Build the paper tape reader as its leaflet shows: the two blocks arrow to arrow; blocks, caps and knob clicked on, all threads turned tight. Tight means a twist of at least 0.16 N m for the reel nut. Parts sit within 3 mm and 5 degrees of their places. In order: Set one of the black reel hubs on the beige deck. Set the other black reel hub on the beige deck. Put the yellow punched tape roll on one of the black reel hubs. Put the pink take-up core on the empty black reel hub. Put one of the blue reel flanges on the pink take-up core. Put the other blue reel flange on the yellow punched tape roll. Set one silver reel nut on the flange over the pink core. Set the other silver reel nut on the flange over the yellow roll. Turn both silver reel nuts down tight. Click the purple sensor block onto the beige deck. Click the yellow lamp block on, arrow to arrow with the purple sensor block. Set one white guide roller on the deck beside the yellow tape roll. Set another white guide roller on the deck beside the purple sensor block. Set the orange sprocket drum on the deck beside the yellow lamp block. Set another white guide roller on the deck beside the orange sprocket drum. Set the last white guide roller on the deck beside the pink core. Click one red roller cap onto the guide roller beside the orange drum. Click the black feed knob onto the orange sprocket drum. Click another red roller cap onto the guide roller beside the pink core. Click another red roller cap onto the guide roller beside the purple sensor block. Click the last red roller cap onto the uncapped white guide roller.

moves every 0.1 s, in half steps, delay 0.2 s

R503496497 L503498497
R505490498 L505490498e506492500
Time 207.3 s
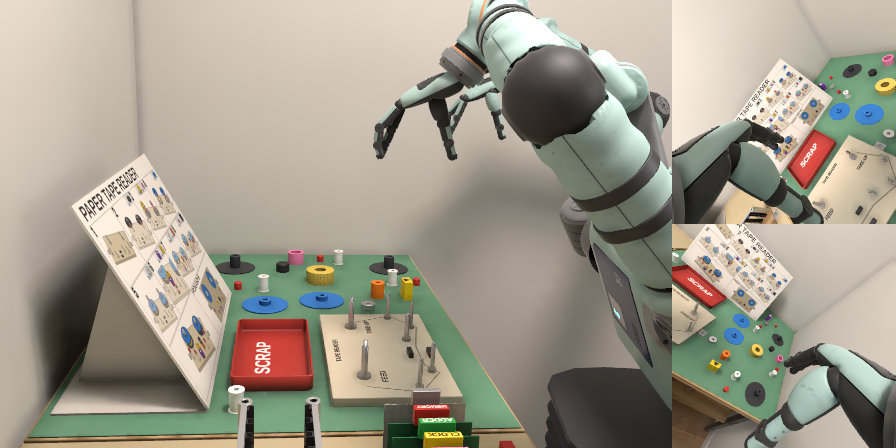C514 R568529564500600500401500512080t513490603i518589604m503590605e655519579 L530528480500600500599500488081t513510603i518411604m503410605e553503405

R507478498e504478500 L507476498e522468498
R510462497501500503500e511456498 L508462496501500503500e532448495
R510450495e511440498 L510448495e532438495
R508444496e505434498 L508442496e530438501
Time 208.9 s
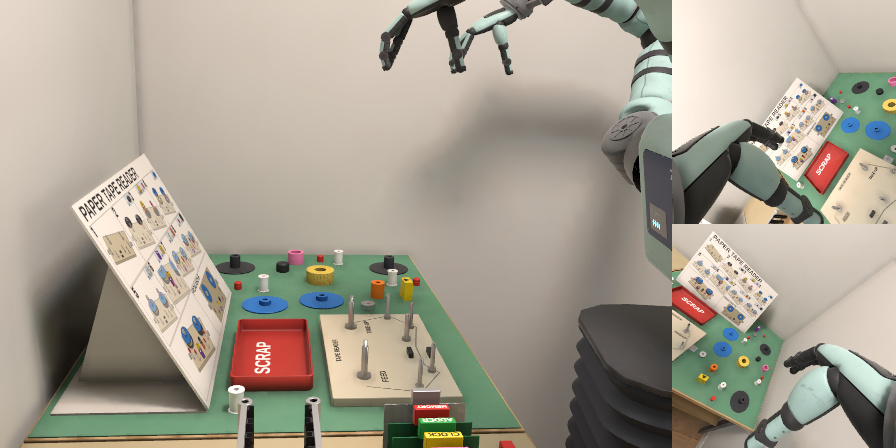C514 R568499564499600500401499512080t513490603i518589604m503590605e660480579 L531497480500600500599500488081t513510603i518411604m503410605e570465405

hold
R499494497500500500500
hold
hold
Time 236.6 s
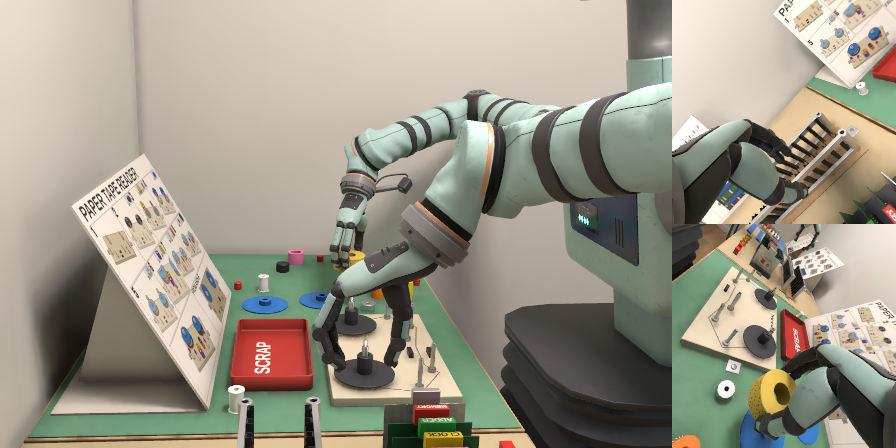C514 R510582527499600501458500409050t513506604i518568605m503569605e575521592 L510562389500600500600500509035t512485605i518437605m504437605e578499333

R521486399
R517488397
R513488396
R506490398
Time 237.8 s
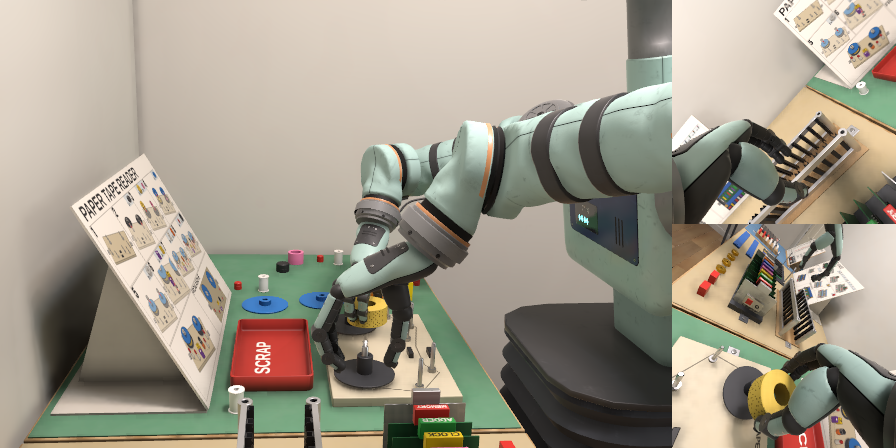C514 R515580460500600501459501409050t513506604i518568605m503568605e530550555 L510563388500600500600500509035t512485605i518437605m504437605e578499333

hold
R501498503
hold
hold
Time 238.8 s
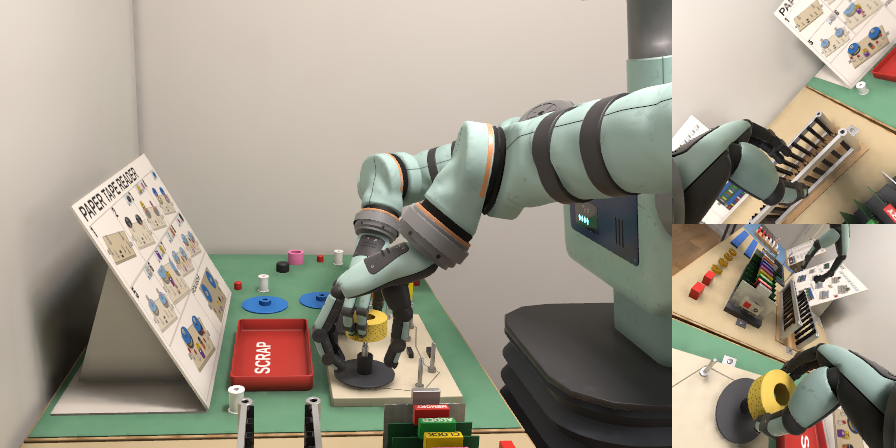C514 R514582456500600500458500409050t513505604i518568605m503568605e528553549 L510563388500600500600500509035t512485605i518437605m504437605e578499333

R501502498499500502500
R502508494500500506500
R501510496
R502510501
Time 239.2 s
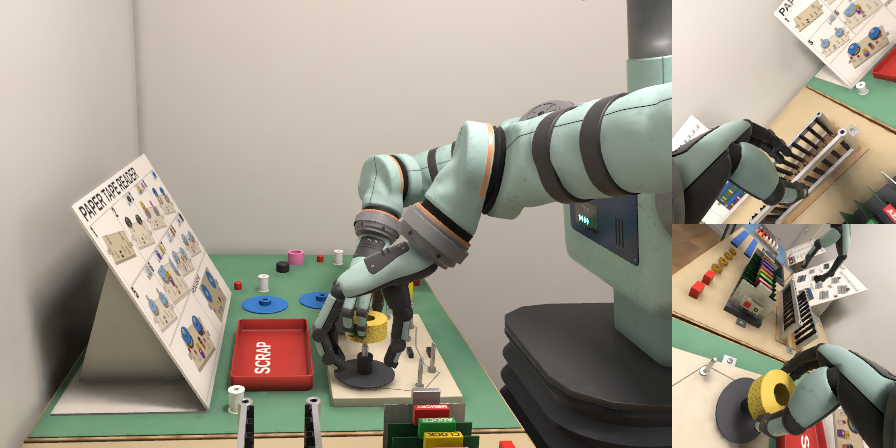C514 R514583455499600500458500409050t513505604i518568605m503568605e528553549 L510563388500600500600500509035t512485605i518437605m504437605e578499333

hold
R502500501
hold
hold
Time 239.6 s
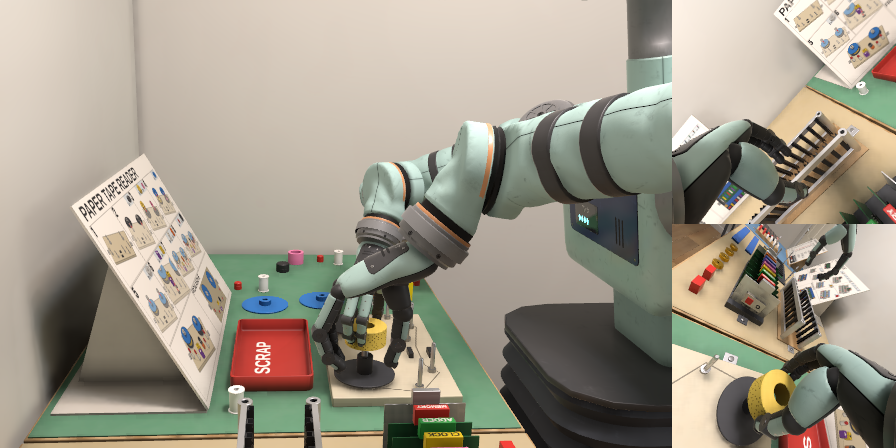C514 R514585455497600500459499409050t513505604i518568605m503568605e529555548 L510563388500600500600500509035t512485605i518437605m504437605e578499333

R502510501
R502524501
R501534503
R503538503t501509500i499495500m500497499
R504532501t500503500i500498500m500499500
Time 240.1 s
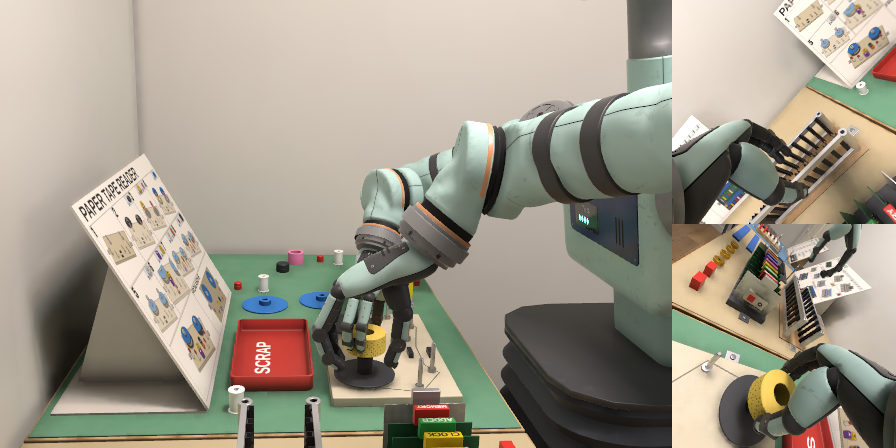C514 R514588455497600500458499409050t513505604i518568605m503568605e530557548 L510563388500600500600500509035t512485605i518437605m504437605e578499333

R502520501t500499500i500501500m500501500
R502508501t500499500i500501500m500501500
R502500501t500498500i500502500m500502500
Rt500498500i500503500m500503500
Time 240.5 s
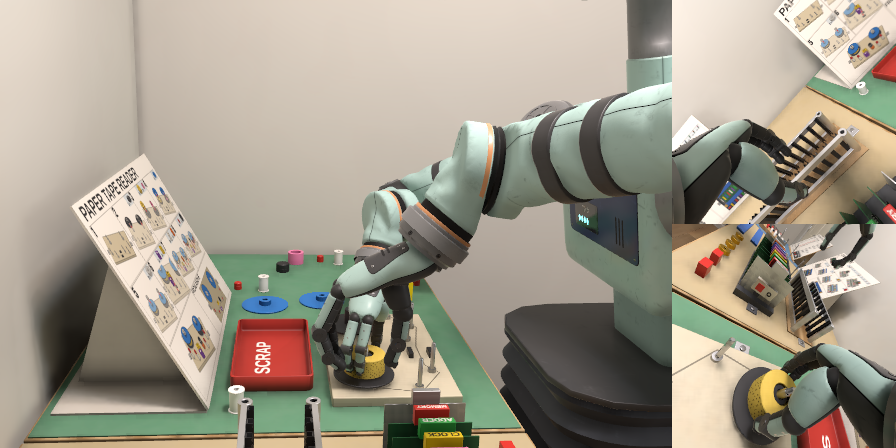C514 R514595455497600501459499409051t513504604i518569605m503569606e532562549 L510563388500600500600500509035t512485605i518437605m504437605e578499333

Rt500496500i500503500m500504500
Rt500498500i500505500m500505500
R502494501m500504500
R502474501i500505500m500505500
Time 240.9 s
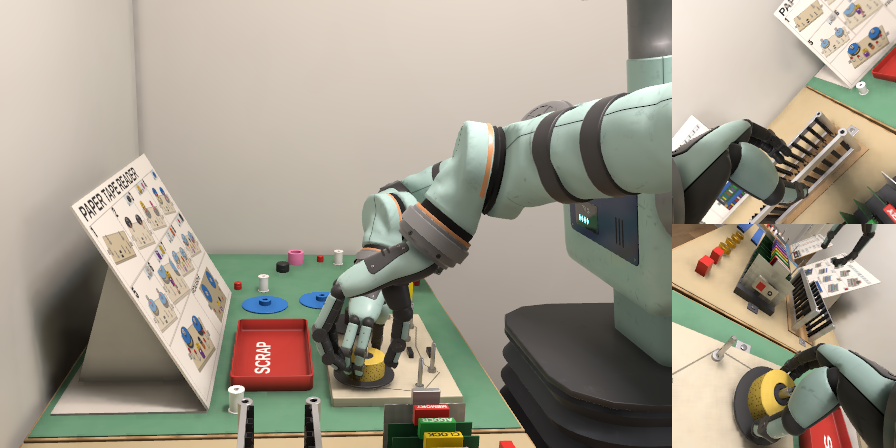C514 R514596455497600500459499409058t513501605i518572605m503572605e533562549 L510563388500600500600500509035t512485605i518437605m504437605e578499333

R502452507t499503500i500496500m500497500
R501444532500504500500t499509500m500495500
R497446559500510500500t499511500m500495500
R496464580500522500500t500505500i500495500m500495500
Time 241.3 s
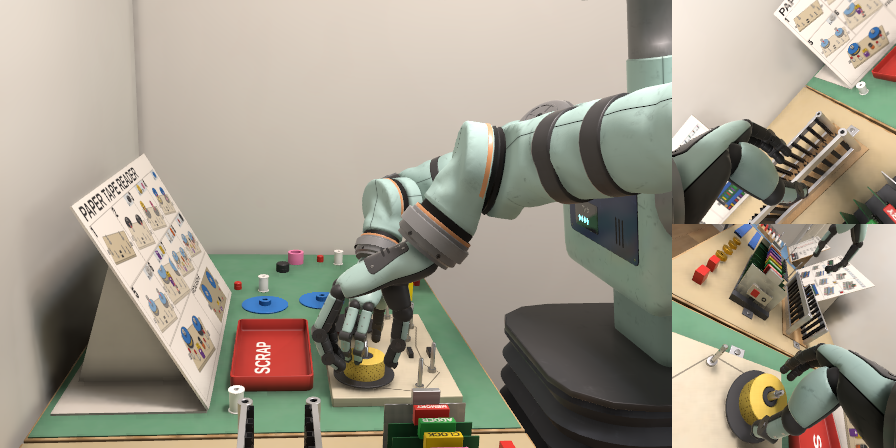C514 R514589456497600500458499409060t513502604i518574605m503575606e531559549 L510563388500600500600500509035t512485605i518437605m504437605e578499333

R497484593498532499500t500504500i500496500m500495500e546480577
R495494603499532497500i500498500m500498500e560480585
R493496609501532498500t500507500i500496500m500498500
R493496609500530500500t500499500i500499500
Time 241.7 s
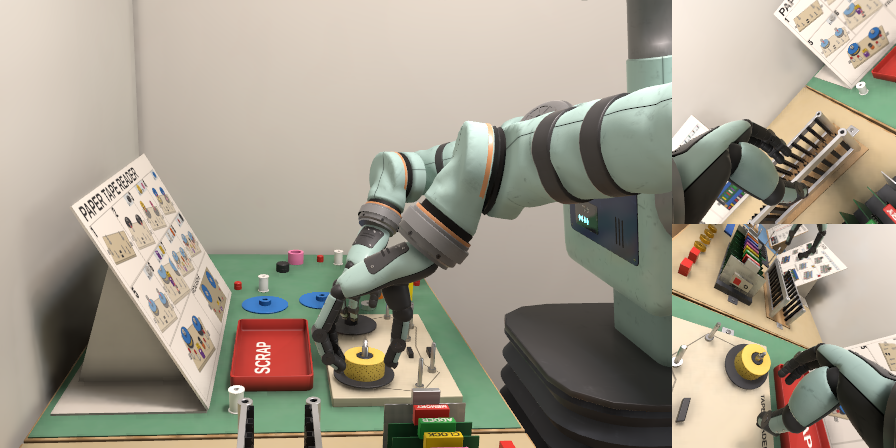C514 R513583474497600500442498418045t513510605i518568605m503568606e537551564 L510563388500600500600500509035t512485605i518437605m504437605e578499333

R493498609500528500500t500503500i500496500m500497500
R493500609501528498500t500499500i500501500m500499500
R490500607501528498500
R485500608502526501500t500499500i500501500
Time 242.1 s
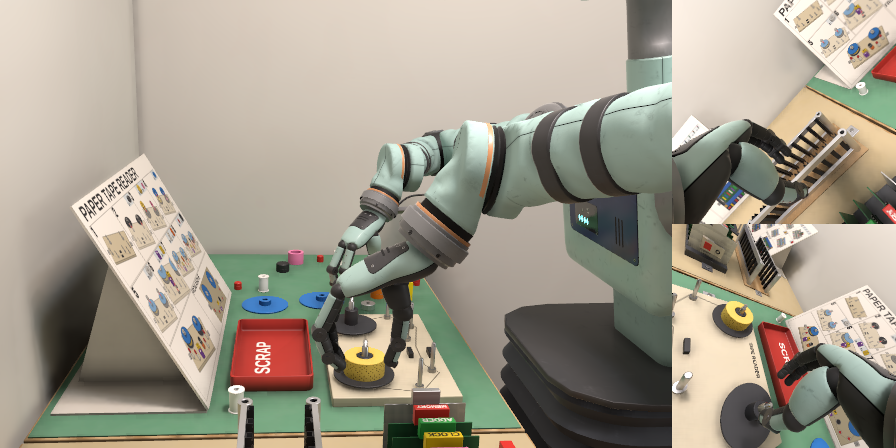C514 R512583499498600500425498434041t512513605i518565605m503567606e554541582 L510563389500600500600500509035t512485605i518437605m504437605e578499333

R481500606502526501500
R478500605500528500500
R475502606500528500500
R472504603500528500500
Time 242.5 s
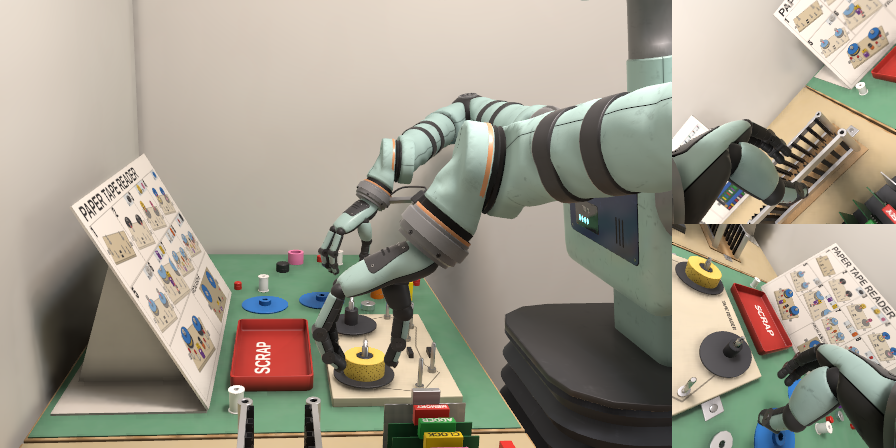C514 R508583523498600500413499450042t512512605i518566605m503567606e571523591 L510562389500600500600500509035t512485605i518437605m504437605e578499333

R468504601500528500500
R464504602500528500500
R462504601501528498500
R461504599503528499500
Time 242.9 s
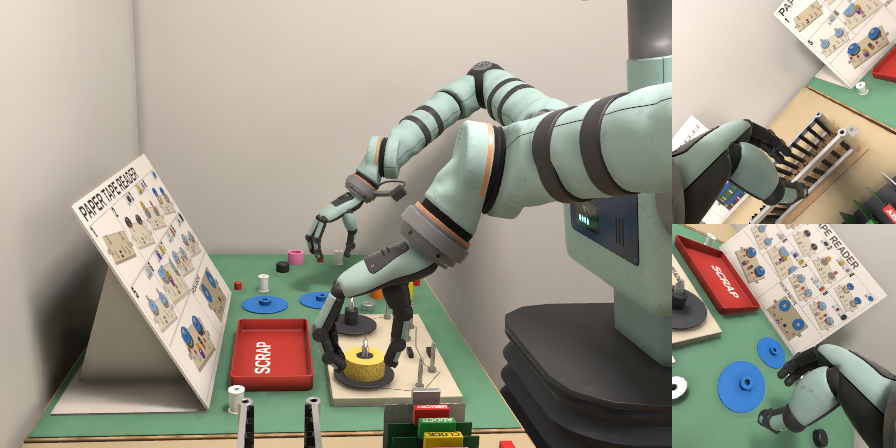C514 R501585546499600500405499470042t512512605i518566605m503567606e578507590 L510563389500600500600500509035t512485605i518437605m504437605e578499333

R459504598502528501500
R459506598500530500500
R459508598500532500500
R461510592502532501500
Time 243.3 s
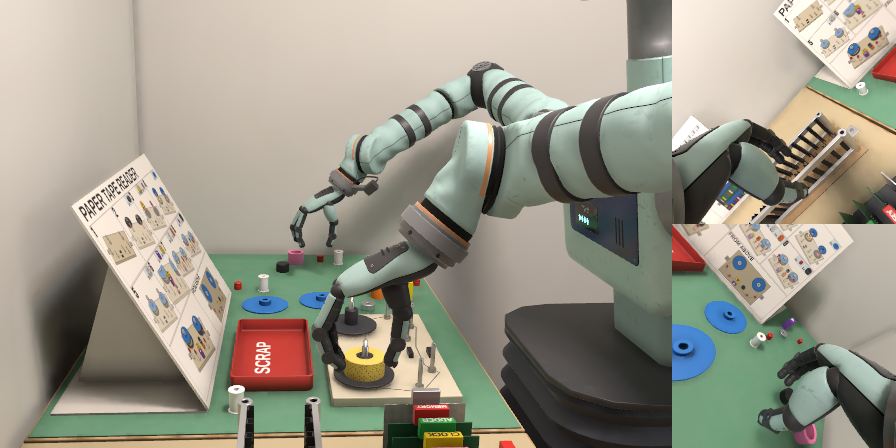C514 R492586568499600500400499491042t512512605i518566605m503567606e578507590 L510563389500600500600500509035t512485605i518437605m504437605e578499333

R465512583503530499500
R473516565501520498500
R481516544500510500500
R490510520
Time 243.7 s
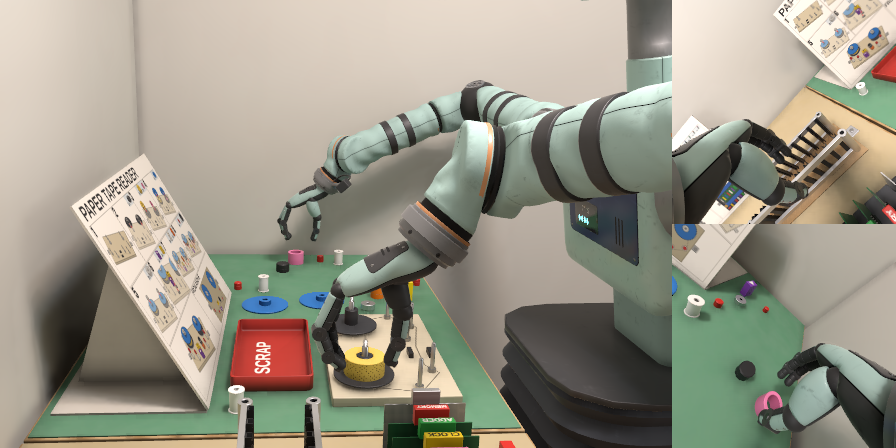C514 R484589589500600500401500514042t512512605i518566605m503567606e576517592 L510562389500600500600500509035t512485605i518437605m504437605e578499333

R499502504
R503498499502500501500
R503496497
hold
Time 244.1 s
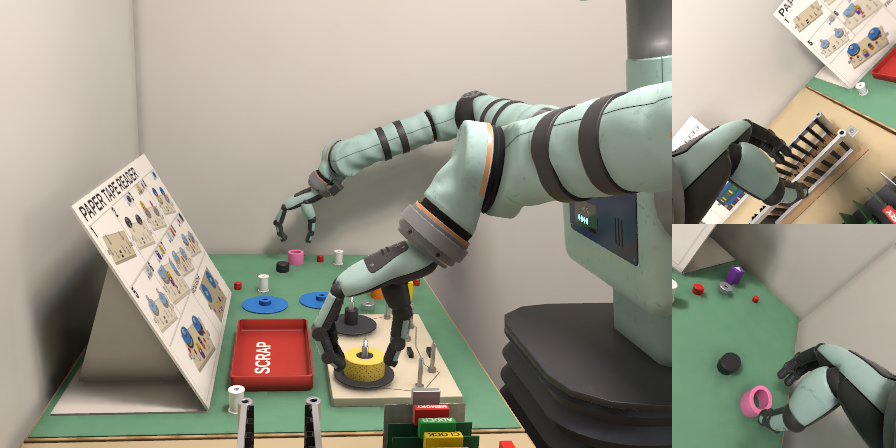C514 R481591593500600500401500517042t512512605i518566605m503567606e574522592 L510562389500600500600500509035t512485605i518437605m504437605e578499333

R501500498
R501518496
R504534495
R503538497
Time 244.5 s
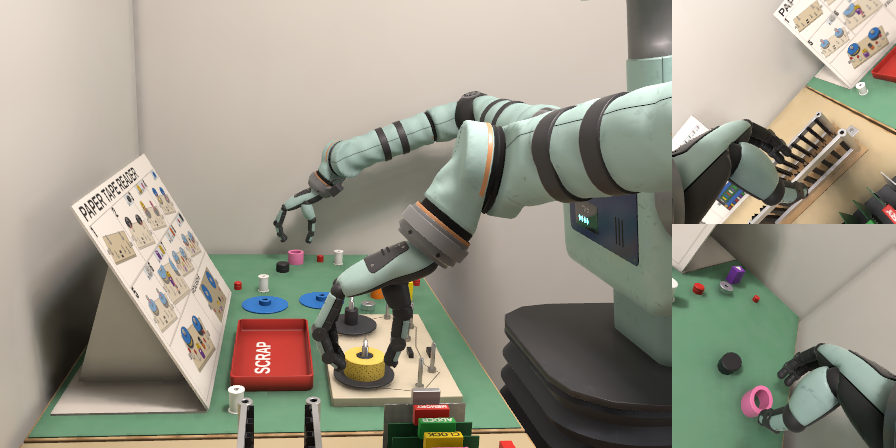C514 R481592593500600500401500517042t512512605i518566605m503567606e574522592 L510562389500600500600500509035t512485605i518437605m504437605e578499333

R503534499t500503500i500497500m500497500
R503518499t500505500i500495500m500494500
R503504499i500495500
Rt500505500i500495500m500494500
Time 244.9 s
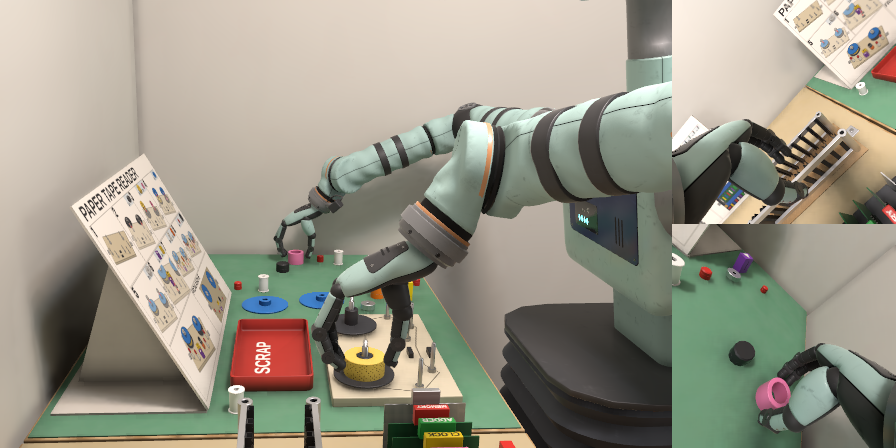C514 R482601592500600500401500517040t513513605i518565605m503565606e573528592 L510563389500600500600500509035t512485605i518437605m504437605e578499333

Rt500505500i500495500m500494500
Ri500495500m500494500
R503494499t500501500i500499500m500499500
R503482499t500505499i500498499m500499499
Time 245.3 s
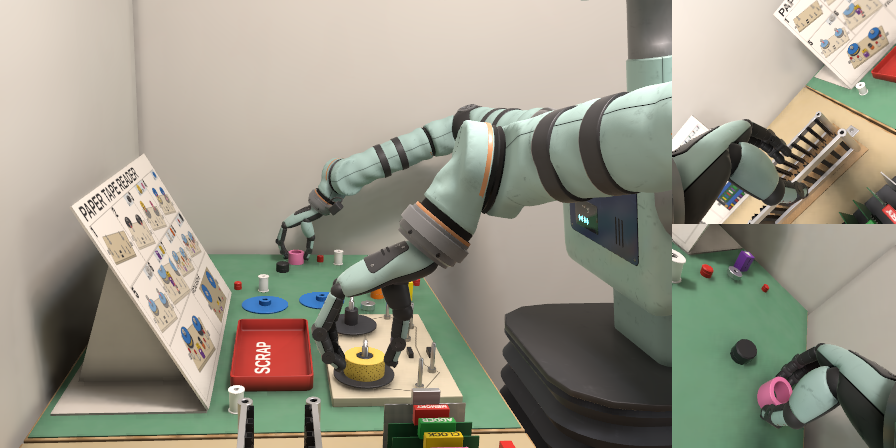C514 R482601592500600500401500517029t513517605i518560606m503559606e573529592 L510562389500600500600500509035t512485605i518437605m504437605e578499333

R504468495t501510498i500496499m500498499
R508456479502492501500t501513497i500493498m500496498
R512450462502484501500t501511497
R519458445500476500500t501511497i499492498m501495498
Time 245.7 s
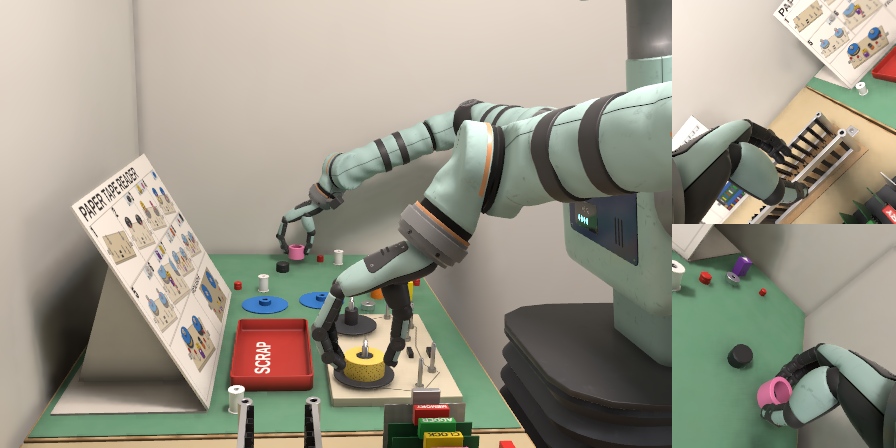C514 R482597592500600500401500516028t513518605i518560605m503558606e573526592 L510563389500600500600500509035t512485605i518437605m504437605e578499333

R523470438498470499500
R523476432498466499500
R524480426500464500500
R529484417500464500500
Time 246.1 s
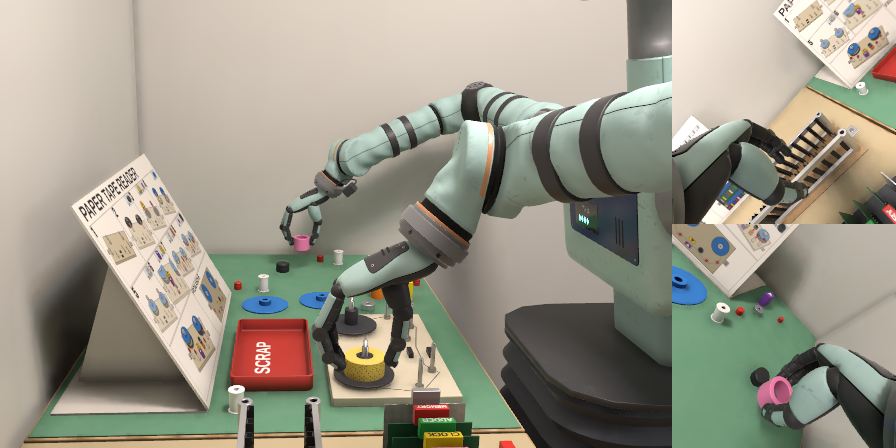C514 R486589580500600501400500496027t513519604i517559605m504558605e576517592 L510563389500600500600500509035t512485605i518437605m504437605e578499333

R533484408498464499500
R533484401498464499500
R533486401498464499500
R533486401498462499500
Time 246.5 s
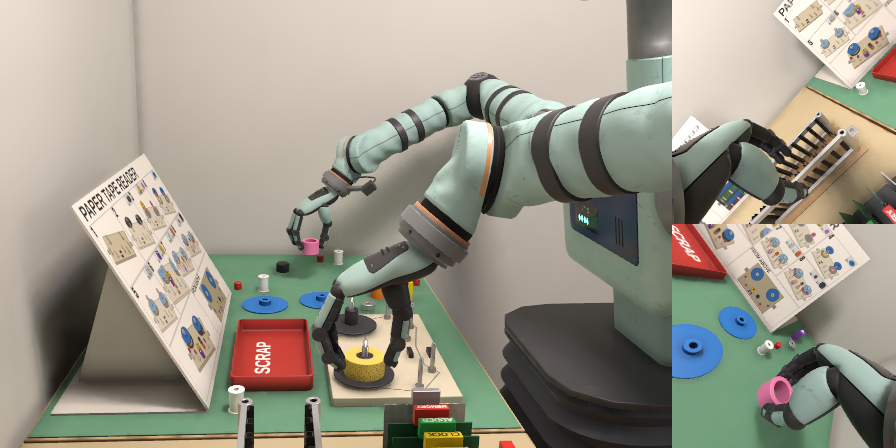C514 R491586561500600501405500469027t513519604i517559605m504558605e577513591 L510563389500600500600500509035t512485605i518437605m504437605e578499333

R534486399498462499500
R534486399498464499500
R534486399498464499500
R533486401498464499500
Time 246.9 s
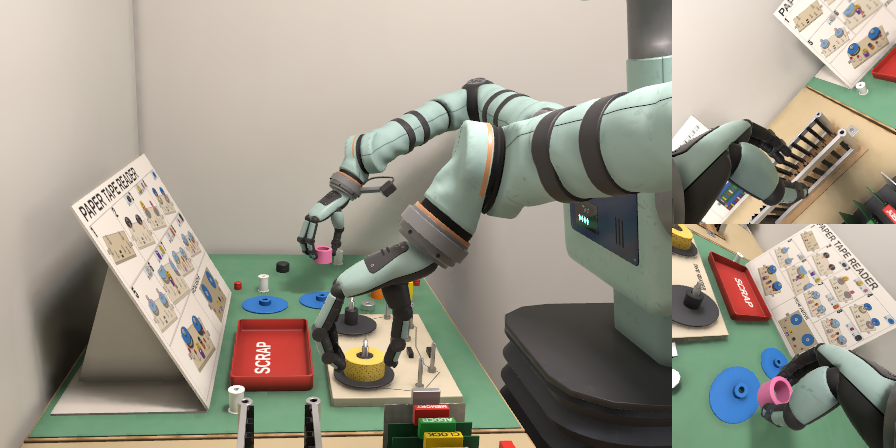C514 R498584539500600501417500444027t513519604i517559605m504558605e575515591 L510563389500600500600500509035t512485605i518437605m504437605e578499333

R531486405500464500500
R528488414499464502500
R524490424498464499500
R524492430498466499500
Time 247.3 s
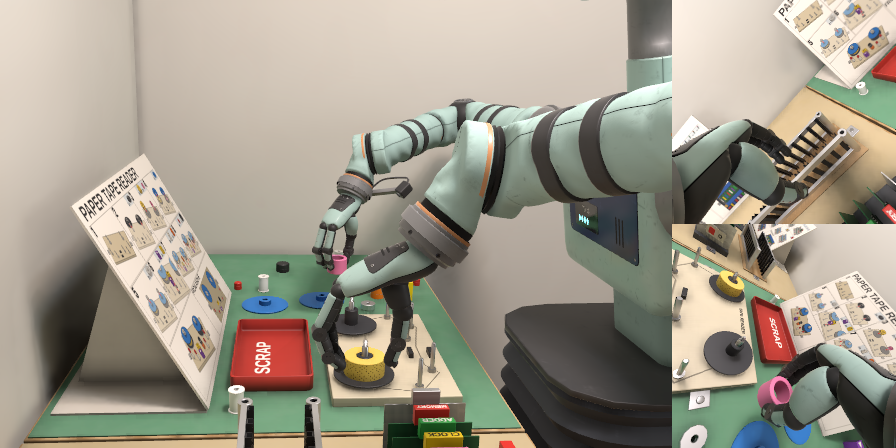C514 R504581517500600501435500424027t513519604i517559605m504558605e568526590 L510563389500600500600500509035t512485605i518437605m504437605e578499333

R522496436498470499500
R519502443498480499500
R515506454499490502500
R509502476499496502500
